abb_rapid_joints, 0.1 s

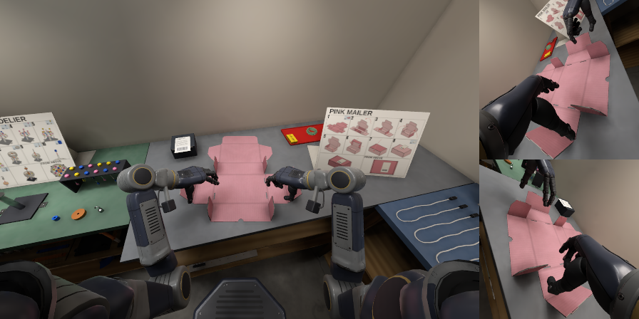R joints 42 17 -34 116 48 -95 -38, 428 -142 914, 11 14 -98, 62 77 17, 42, tips 18 11 119, 16 88 123, 5 47 97, -10 38 81, -20 37 68. L joints -16 17 30 115 36 -105 -49, 429 132 913, 10 -14 -98, -60 78 -17, 96, tips 15 12 123, 21 -104 125, 4 -106 126, -13 -107 122, -28 -104 102. Torso joints 562. Base. Head 0 47. Camera 112 0 1423, 68 0 -73, 0 -100 0
T_ROB_R: MoveAbsJ [41.6,17.3,-33.9,116.1,47.9,-95.3,-37.6], vmax, fine, tool0;
T_ROB_R: g_MoveTo 41.6;
T_ROB_R: Set_thumb [18.0,10.9,119.4];
T_ROB_R: Set_index [16.1,87.7,122.8];
T_ROB_R: Set_middle [5.1,47.4,97.4];
T_ROB_R: Set_ring [-9.7,38.2,81.3];
T_ROB_R: Set_little [-20.1,36.8,67.5];
T_ROB_L: MoveAbsJ [-15.7,16.8,29.7,115.5,35.6,-105.2,-49.3], vmax, fine, tool0;
T_ROB_L: g_MoveTo 96.0;
T_ROB_L: Set_thumb [14.9,12.4,122.9];
T_ROB_L: Set_index [21.1,-104.1,124.8];
T_ROB_L: Set_middle [4.0,-106.1,125.7];
T_ROB_L: Set_ring [-12.7,-106.7,121.7];
T_ROB_L: Set_little [-28.3,-104.2,102.0];
Set_torso [562.5];
Set_base [0.0,0.0,0.0];
Set_head [0.0,47.0];

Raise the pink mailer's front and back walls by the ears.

T_ROB_R: g_MoveTo 96.0;
T_ROB_R: Set_thumb [18.0,-12.1,123.4];
T_ROB_R: Set_index [21.1,104.7,124.8];
T_ROB_R: Set_middle [4.1,104.4,125.3];
T_ROB_R: Set_ring [-13.7,99.3,123.3];
T_ROB_R: Set_little [-28.1,95.8,106.5];
T_ROB_L: Set_thumb [14.7,11.9,123.3];
T_ROB_L: Set_index [21.2,-106.1,124.6];
T_ROB_L: Set_middle [3.8,-106.5,125.9];
T_ROB_L: Set_ring [-12.1,-106.8,121.7];
T_ROB_L: Set_little [-27.8,-103.5,102.6];
Set_base [-0.1,0.0,0.0];
Set_head [-0.1,47.0];
